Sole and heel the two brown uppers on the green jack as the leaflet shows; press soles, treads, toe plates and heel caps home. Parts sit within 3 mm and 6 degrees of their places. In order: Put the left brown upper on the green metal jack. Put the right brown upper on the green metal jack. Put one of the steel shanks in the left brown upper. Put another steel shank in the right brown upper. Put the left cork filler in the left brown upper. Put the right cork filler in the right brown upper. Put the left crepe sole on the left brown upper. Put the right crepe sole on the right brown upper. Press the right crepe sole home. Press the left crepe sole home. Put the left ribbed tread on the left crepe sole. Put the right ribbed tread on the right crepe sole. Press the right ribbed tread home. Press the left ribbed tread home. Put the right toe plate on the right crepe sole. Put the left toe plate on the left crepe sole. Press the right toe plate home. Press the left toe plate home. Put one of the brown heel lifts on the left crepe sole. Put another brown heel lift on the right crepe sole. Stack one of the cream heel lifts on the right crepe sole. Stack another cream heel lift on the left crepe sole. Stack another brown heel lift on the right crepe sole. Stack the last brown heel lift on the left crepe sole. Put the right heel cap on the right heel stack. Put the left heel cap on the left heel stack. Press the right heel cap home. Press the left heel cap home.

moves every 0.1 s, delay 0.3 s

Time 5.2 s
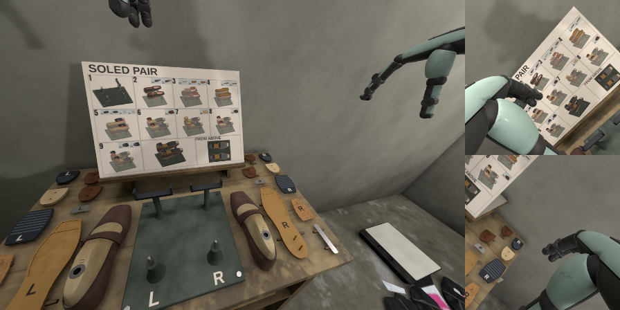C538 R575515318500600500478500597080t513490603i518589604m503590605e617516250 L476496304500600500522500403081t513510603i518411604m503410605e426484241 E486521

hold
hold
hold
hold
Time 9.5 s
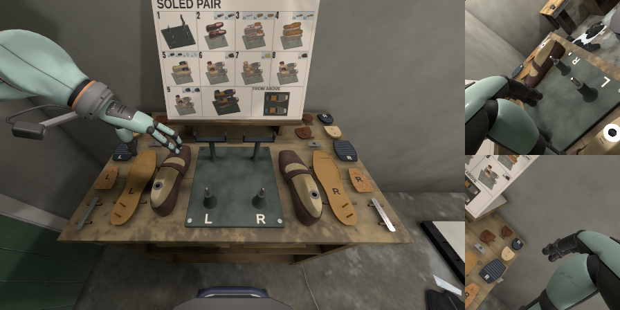C550 R594511299500600500501500600080t513490603i518589604m503590605e620512223 L453567307506600500400506499081t513510603i518411604m503410605e376523258 E500533

hold
hold
L499499499
hold
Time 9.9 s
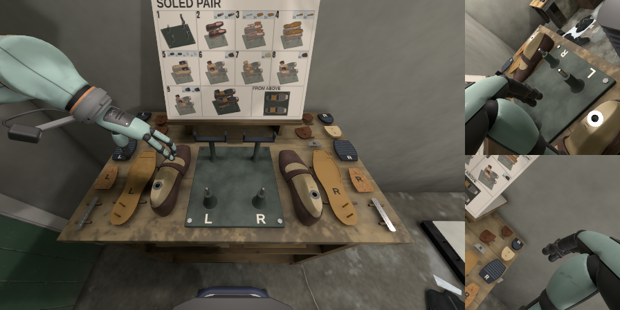C550 R594511299500600500501500600080t513490603i518589604m503590605e619512222 L450569306500600500400500500081t513510603i518411604m503410605e375523258 E500533

hold
R500499500501501501500
R500498504503502503500
R500498509505504505500
R501498515508506507500e502502500
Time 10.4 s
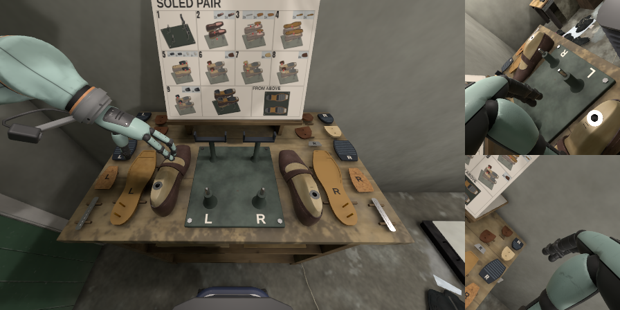C550 R594511299500600500501500600080t513490603i518589604m503590605e620512222 L450569306500600500400500500081t513510603i518411604m503410605e375523258 E500533

R502496520512507509500e503504500
R502493525515508511500e504507502
R503492529517509513500e505509505
R503488533521508514500e506511505 L500498499
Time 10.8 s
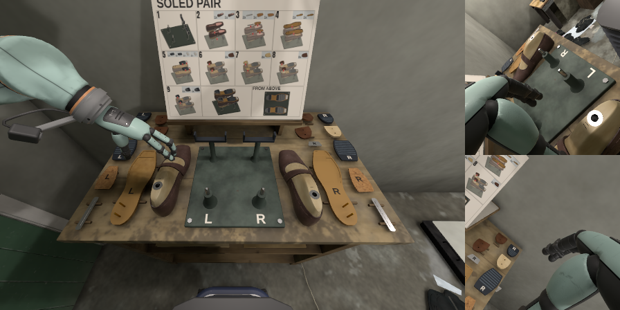C550 R594511304493599507507493600080t513490603i518589604m503590605e620513223 L450569306500600500400500500081t513510603i518411604m503410605e375524258 E500533

R503484535524506514500e506512506
R501481535527504514500e506513508
R498476534529502513500e505513509
R493473530531497512500e505513512
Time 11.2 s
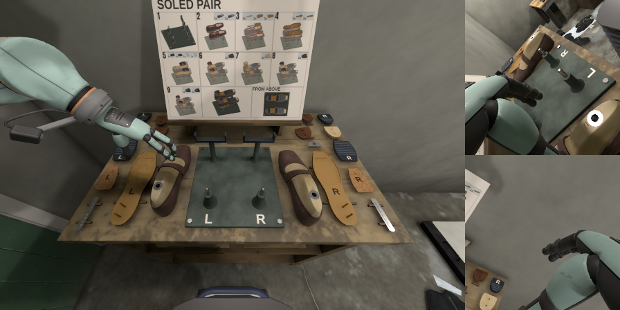C550 R595507318478591534523471593080t513490603i518589604m503590605e622516224 L450569306500600500400500500081t513510603i518411604m503410605e375524258 E500533

R487473524532493511500
R479472516532488509500
R472477508531484506500e503515517
R466484502530480501500e502513518
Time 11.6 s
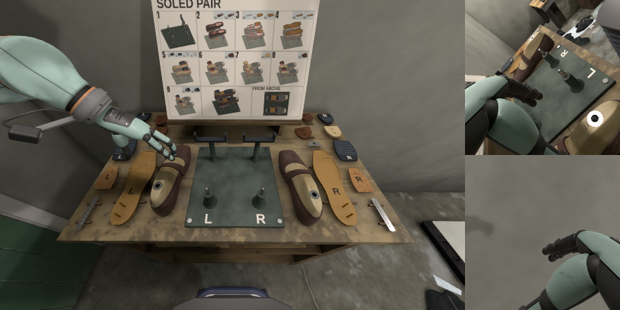C550 R595497334463564567533441574080t513490603i518589604m503590605e624521227 L450569306500600500400500500081t513510603i518411604m503410605e375523258 E500533

R460494495527476495500
R455508490524474490500
R452524487519473485500
R453537485514473481500
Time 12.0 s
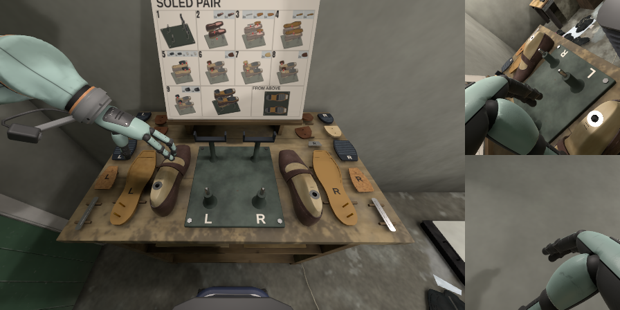C550 R582486340442526577524415547080t513490603i518589604m503590605e626526233 L450569306500600500400500500081t513510603i518411604m503410605e375523258 E500533

R457546482510473479500e496506519
R462552480506473477500e495503518
R469553478502475477500e494501518
R477552478498477478500e494499516
